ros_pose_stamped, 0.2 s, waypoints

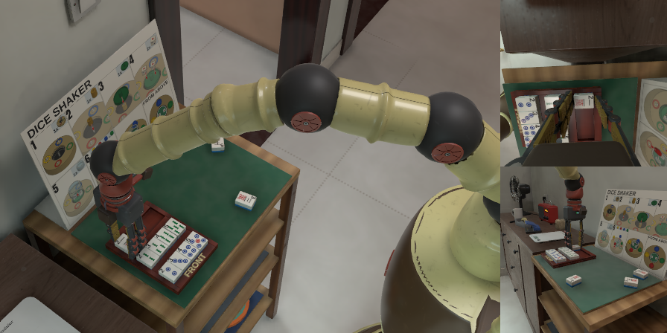R 739 233 49, 1 0 -100, 99 -16 1, 48. Camera 197 887 1396, 23 -56 -79, -90 -42 4
pose: {position: {x: 0.7386, y: 0.2331, z: 0.0486}, orientation: {x: 0.761, y: 0.649, z: 0.002, w: 0.003}}
gripper: {position: 0.0482}

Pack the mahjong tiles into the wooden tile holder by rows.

pose: {position: {x: 0.7335, y: 0.2265, z: 0.0652}, orientation: {x: 0.792, y: 0.611, z: 0.003, w: 0.000}}
gripper: {position: 0.0542}
